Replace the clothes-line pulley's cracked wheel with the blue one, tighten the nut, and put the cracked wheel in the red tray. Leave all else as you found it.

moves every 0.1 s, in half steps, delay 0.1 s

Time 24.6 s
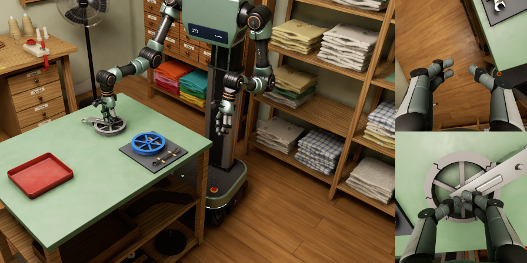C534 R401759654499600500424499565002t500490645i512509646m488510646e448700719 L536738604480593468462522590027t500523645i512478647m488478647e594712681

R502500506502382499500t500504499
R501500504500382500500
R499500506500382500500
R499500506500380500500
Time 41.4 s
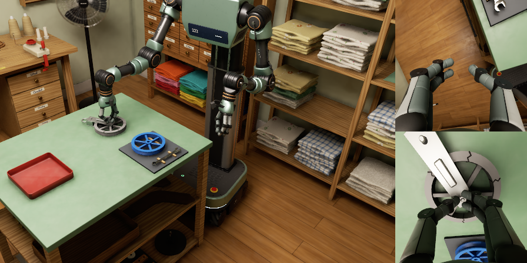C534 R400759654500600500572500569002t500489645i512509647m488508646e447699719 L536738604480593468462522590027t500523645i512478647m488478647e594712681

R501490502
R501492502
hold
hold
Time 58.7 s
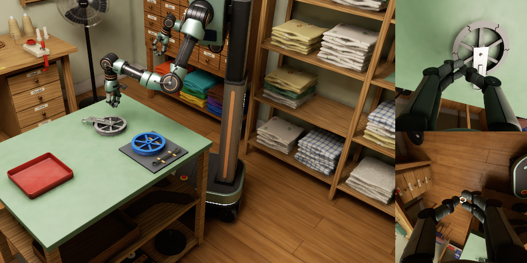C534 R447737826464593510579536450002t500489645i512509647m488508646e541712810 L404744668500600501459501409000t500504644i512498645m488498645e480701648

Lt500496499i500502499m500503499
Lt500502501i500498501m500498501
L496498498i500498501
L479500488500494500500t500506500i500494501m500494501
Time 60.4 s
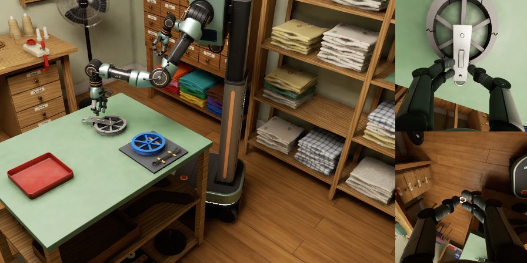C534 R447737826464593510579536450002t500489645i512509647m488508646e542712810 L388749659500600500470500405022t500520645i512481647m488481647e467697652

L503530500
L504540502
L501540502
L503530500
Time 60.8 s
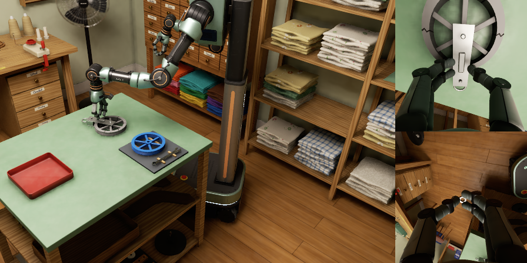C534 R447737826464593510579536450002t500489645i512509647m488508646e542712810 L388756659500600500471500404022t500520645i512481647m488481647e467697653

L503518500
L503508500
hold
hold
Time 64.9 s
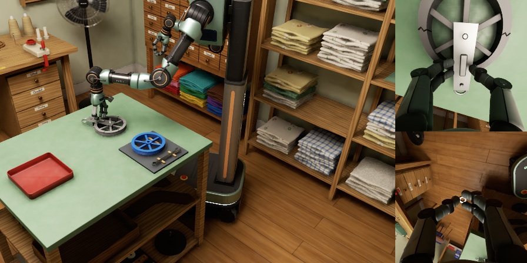C534 R447737826464593510579536450002t500489645i512509647m488508646e542712810 L387758659500600500471500404028t500524646i512479647m488479647e467698655

L503494500t500498499
L503492500
L503484500
L503472500
L502462499
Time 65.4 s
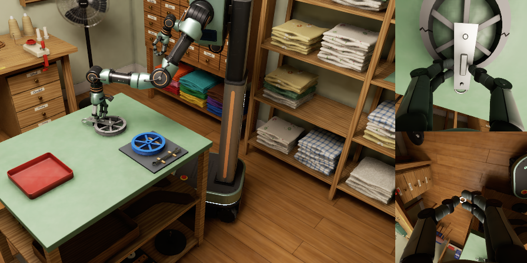C534 R447737826464593510579536450002t500489645i512509647m488508646e542712810 L388757660500600500471500404026t500522645i512479646m488479646e467698654

L502460499
L502468499
hold
L501494502
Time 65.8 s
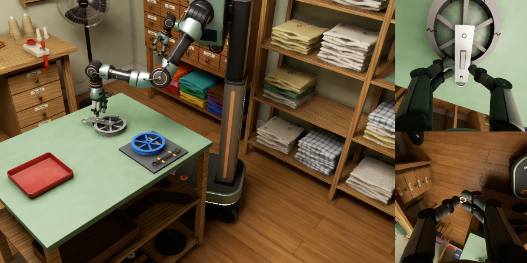C534 R447737826464593510579536450002t500489645i512509647m488508646e542712810 L388750659500600500471500404026t500522645i512479646m488479646e467697652

hold
hold
Lt500502501i500497501m500498501
Lt500515505i500485504m500485504
Lt500531505i500471504m500466504
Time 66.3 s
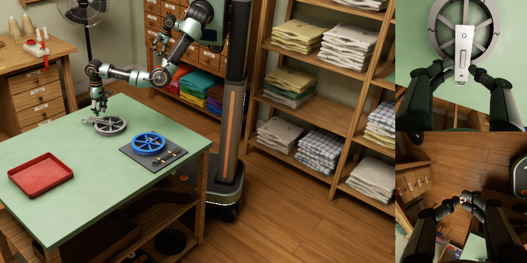C534 R447737826464593510579536450002t500489645i512509647m488508646e542712810 L388749659500600500471500404027t500523645i512478647m488479647e467697652

Lt500544500i500457500m500459500
Lt500538496i500461496m500462496
Lt500523495
Lt500511497m500488497
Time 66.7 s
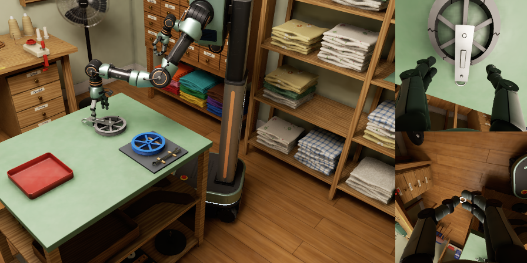C534 R447737826464593510579536450002t500489645i512509647m488508646e542712810 L388750659500600500471500404109t500564649i512438650m488438650e467697652

hold
Lt500502499
Lt500491500i500509500m500508500
L503500500t500488500i500512500m500512500
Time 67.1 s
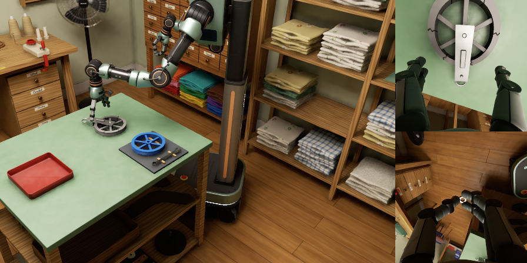C534 R447737826464593510579536450002t500489645i512509647m488508646e542712810 L388750659500600500471500404126t500575646i512427646m488427647e467697652

Lt500489500i500512500m500511500
Lt500492499i500511499m500510499
Lt500493500i500511500m500511500
Lt500494500i500512500m500511500
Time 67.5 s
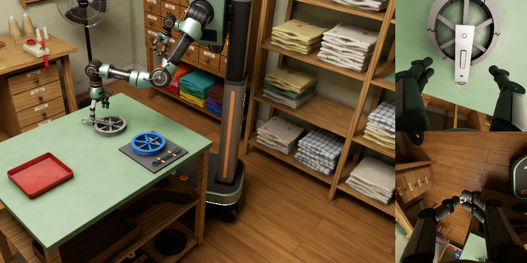C534 R447737826464593510579536450002t500489645i512509647m488508646e542712810 L388750660500600500471500404104t500562646i512441647m488440647e467697653

Lt500494500i500513499m500512500
Lt500493499i500512494m500511496
Lt500492500i500512489m500512492
Lt500492500i500512486m500513485
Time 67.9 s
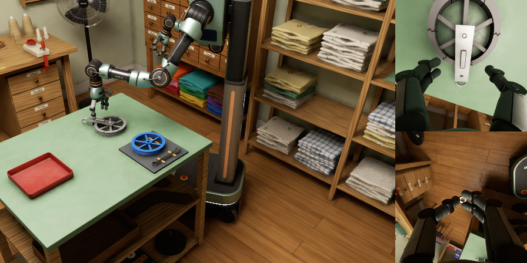C534 R447737826464593510579536450002t500489645i512509647m488508646e542712810 L388750660500600500471500404081t500554646i512457645m488455646e467697653

Lt500491497i500511490m500512488
Lt500491493i500511494m500510492
Lt500491489i500510498m500510497
Lt500488487i500506499m500506499
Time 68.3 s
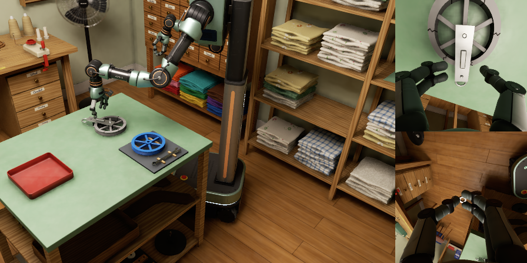C534 R447737826464593510579536450002t500489645i512509647m488508646e542712810 L388750660500600500471500404054t500543643i512472631m488470632e467697653

Lt500489490i500505500m500506500
Lt500491495i500504500m500505500
Lt500494498
Lt500495500m500503500
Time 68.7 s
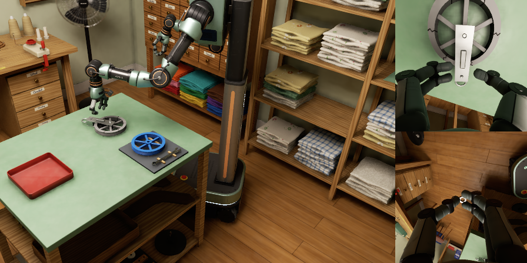C534 R447737826464593510579536450002t500489645i512509647m488508646e542712810 L388750660500600500471500404033t500529630i512479631m488478631e467697653

Lt500495500i500500499m500500499
Lt500495499i500502499m500502499
Lt500497500i500501500m500501500
Lt500498499i500502500m500503500
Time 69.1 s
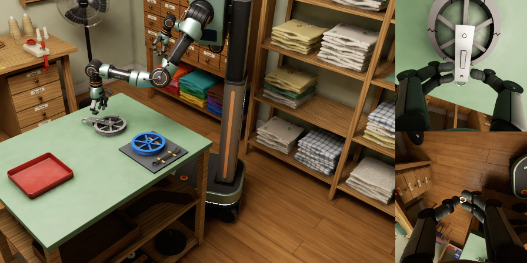C534 R447737826464593510579536450002t500489645i512509647m488508646e542712810 L388750660500600500471500404025t500523629i512481630m488480630e467697653

Lt500494497i500505498m500506498
Lt500498500i500501500m500501500
Lt500500501i500498501m500498501
hold
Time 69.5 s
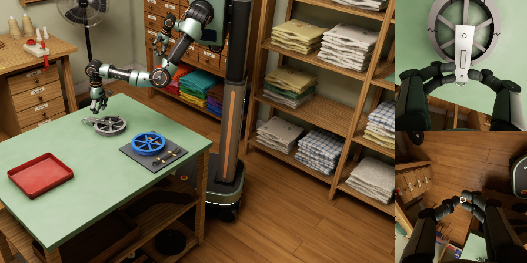C534 R447737826464593510579536450002t500489645i512509647m488508646e542712810 L388750660500600500471500404017t500518628i512484629m488485629e467697653

L502500499
hold
L503500500m500499500
L503500500
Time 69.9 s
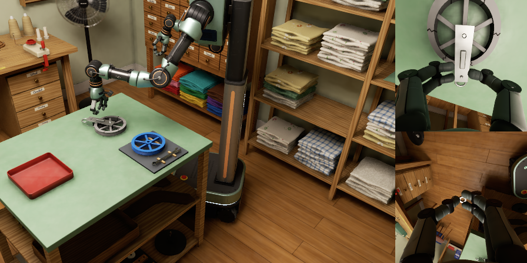C534 R447737826464593510579536450002t500489645i512509647m488508646e542712810 L388750659500600500471500404021t500520629i512481631m488482631e467697653

hold
L503500500
L501500502
hold
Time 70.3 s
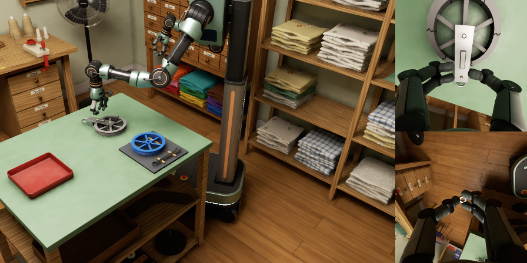C534 R447737826464593510579536450002t500489645i512509647m488508646e542712810 L388751659500600500471500404022t500520629i512481631m488481631e467697653

L503500500
hold
L502500499
hold
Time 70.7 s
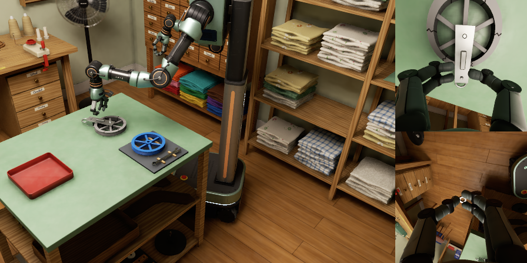C534 R447737826464593510579536450002t500489645i512509647m488508646e542712810 L388751659500600500471500404022t500520629i512481631m488481631e467697653

L503500500
L503500500
L503500500
hold
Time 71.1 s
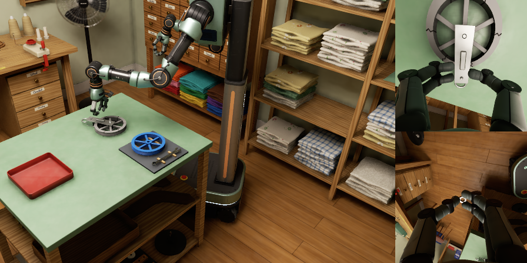C534 R447737826464593510579536450002t500489645i512509647m488508646e542712810 L388752659500600500471500404022t500520629i512481631m488481631e467697653

L503500500
hold
L503500500
L503500500
L503502500
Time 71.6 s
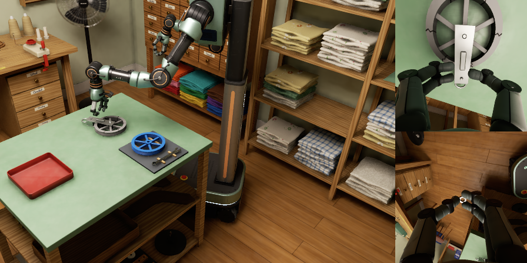C534 R447737826464593510579536450002t500489645i512509647m488508646e542712810 L388752659500600500471500404022t500520629i512481631m488481631e467697653

hold
hold
L502500499
hold
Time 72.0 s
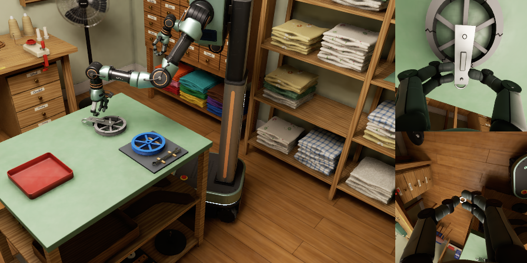C534 R447737826464593510579536450002t500489645i512509647m488508646e542712810 L388752659500600500471500404022t500520629i512481631m488481631e467697653

hold
L501500502
hold
L503500500
hold
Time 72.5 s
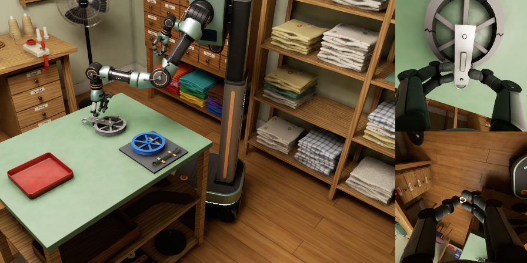C534 R447737826464593510579536450002t500489645i512509647m488508646e542712810 L388753659500600500471500404022t500520629i512481631m488481631e467697653

L502500499
hold
L503500500
L503500500
hold
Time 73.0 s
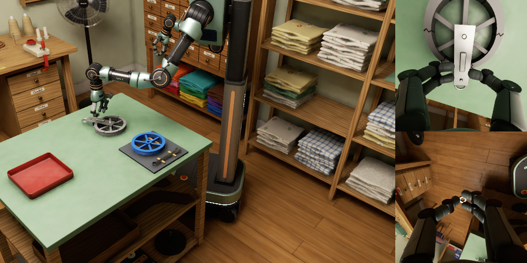C534 R447737826464593510579536450002t500489645i512509647m488508646e542712810 L388754659500600500471500404022t500520629i512481631m488481631e467697653

hold
hold
L502520499
L500538497
L500540497
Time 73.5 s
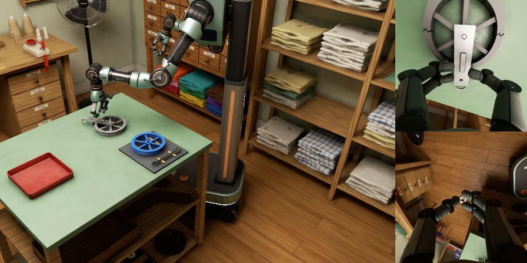C534 R447737826464593510579536450002t500489645i512509647m488508646e542712810 L388755659500600500471500404022t500520629i512481631m488481631e467697654

L502526499
L503514500
hold
hold
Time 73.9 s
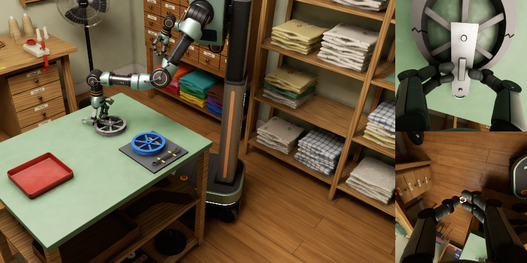C534 R447737826464593510579536450002t500489645i512509647m488508646e542712810 L388762659500600500471500404022t500520629i512481631m488481631e467698655

hold
L502500499
L502502499
L501504502
L501504502
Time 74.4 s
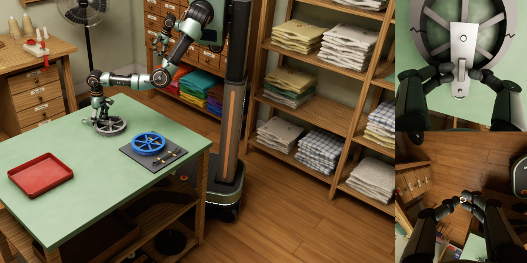C534 R447737826464593510579536450002t500489645i512509647m488508646e542712810 L388762658500600500471500404022t500520629i512481631m488481631e467698655

hold
L502502499
hold
L503498500
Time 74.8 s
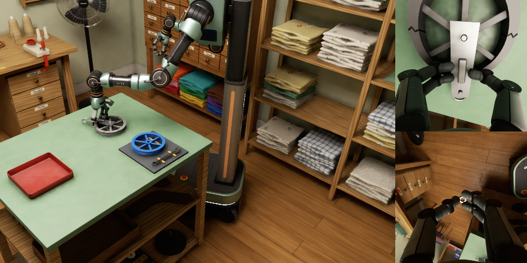C534 R447737826464593510579536450002t500489645i512509647m488508646e542712810 L388763659500600500471500404022t500520629i512481630m488481630e467698656

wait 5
Lt500498500i500502500m500502500
Lt500495500i500505500m500505500
hold
Lt500496500i500505500m500505500
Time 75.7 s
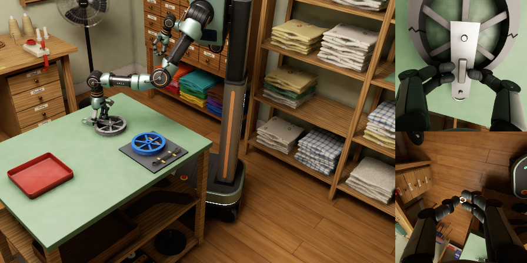C534 R447737826464593510579536450002t500489645i512509647m488508646e542712810 L388763659500600500471500404018t500518629i512483630m488483630e467698656

Lt500502500i500505500m500505500
Li500505500m500505500
L502500499t500500499i500500499m500500499
L502500499t500495498i500502498m500502498
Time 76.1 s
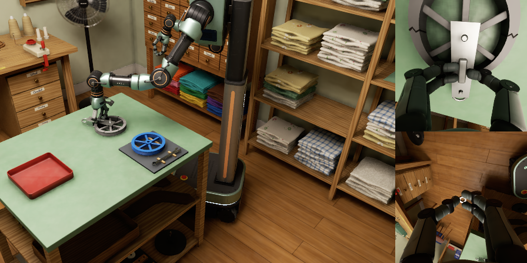C534 R447737826464593510579536450002t500489645i512509647m488508646e542712810 L388763659500600500471500404012t500518629i512488631m488488631e467698656

Lt500491496i500505497m500505497
Lt500490495i500507496m500507496
L502500499t500492496
Lt500491496i500508497m500508497
L503500500
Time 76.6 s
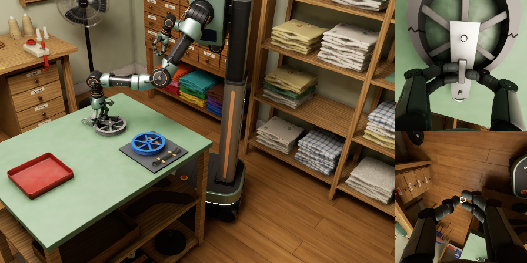C534 R447737826464593510579536450002t500489645i512509647m488508646e542712810 L388764659500600500471500404009t500515628i512488629m488488629e467698656

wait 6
L502500499
L502498499
hold
L502496499
L503494500
hold
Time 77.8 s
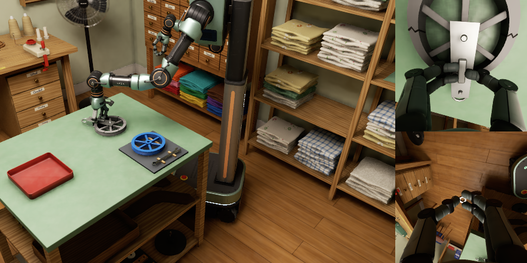C534 R447737826464593510579536450002t500489645i512509647m488508646e542712810 L388763659500600500471500404009t500514629i512489630m488489630e467698656

L502492499
hold
hold
L501496502
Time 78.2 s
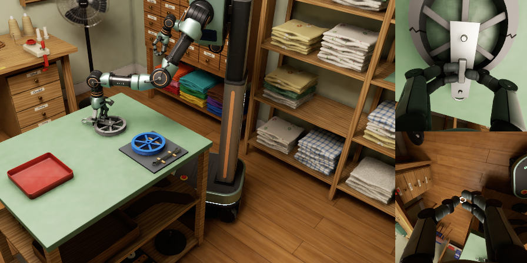C534 R447737826464593510579536450002t500489645i512509647m488508646e542712810 L388763658500600500471500404009t500514629i512489630m488489630e467698655

hold
hold
L503494500
L503488500
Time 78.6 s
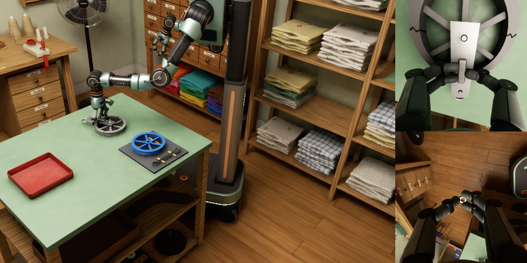C534 R447737826464593510579536450002t500489645i512509647m488508646e542712810 L388763658500600500471500404009t500514629i512489630m488489630e467698655

L503484500
L503480500
L501478502
L501472502
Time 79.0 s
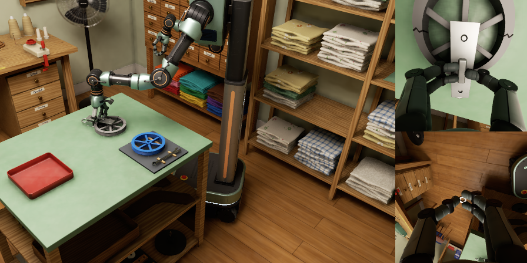C534 R447737826464593510579536450002t500489645i512509647m488508646e542712810 L388761658500600500471500404009t500514629i512489630m488489630e467698655

L503456500
L510440503502502499500
L540438518502508499500
L575442539500516500500
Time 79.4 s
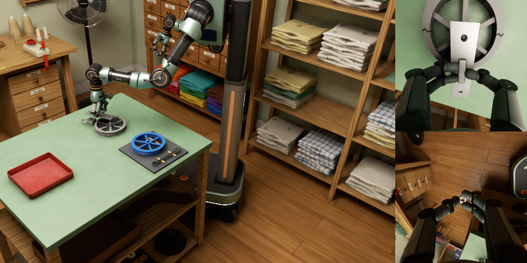C534 R447737826464593510579536450002t500489645i512509647m488508646e542712810 L388753659500600500470500404009t500514629i512489630m488489630e468697652

L606460554500524500500
L622478563500528500500
L625502563500526500500
L618516560502524499500
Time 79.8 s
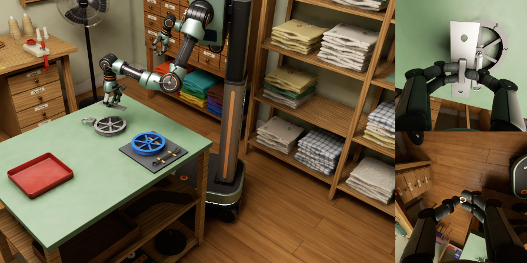C534 R447737826464593510579536450002t500489645i512509647m488508646e542712810 L407744668500600500456500410009t500514629i512489630m488489630e482702647

L588536547502520499500
L552550527502512499500
L524558512
L507556503
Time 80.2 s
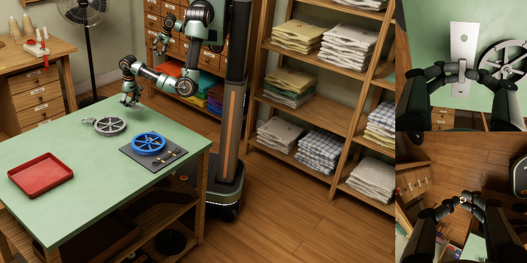C534 R447737826464593510579536450002t500489645i512509647m488508646e541712810 L425751678500600500444500417009t500514629i512489630m488489630e499708651

L503556500
L502552499
L503548500
L503544500
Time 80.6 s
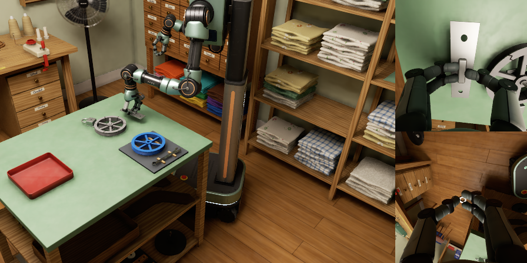C534 R447737826464593510579536450002t500489645i512509647m488508646e541712810 L426764679500600501444501417009t500514629i512489630m488489630e502709655

L501532502
L500514500
L500504500
L502504499
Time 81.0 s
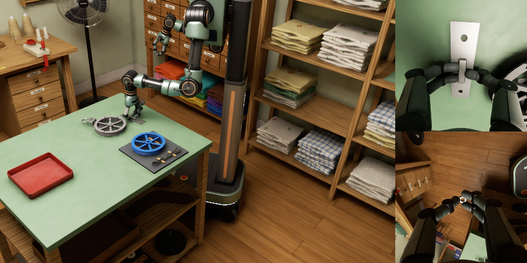C534 R447737826464593510579536450002t500489645i512509647m488508646e541712810 L426771679500600501444501417009t500514629i512489630m488489630e503710658

hold
hold
hold
L502498499
hold
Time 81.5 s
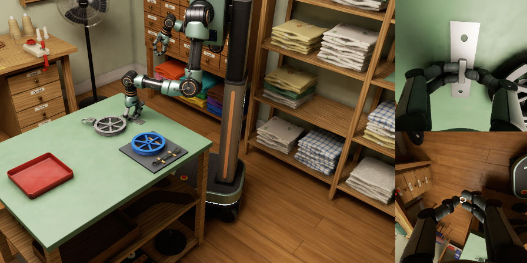C534 R447737826464593510579536450002t500489645i512509647m488508646e541712810 L426771679500600501444501417009t500514629i512489630m488489630e503710658

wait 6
Li500508496
Lt500496498i500504498m500504498
Lt500501500i500500501m500500501
Lt500502500i500498500m500498500
Lt500503500i500497500m500497500
Lt500503500i500496500m500496500
Lt500508501i500490500m500491500
Lt500515500i500487500m500483500
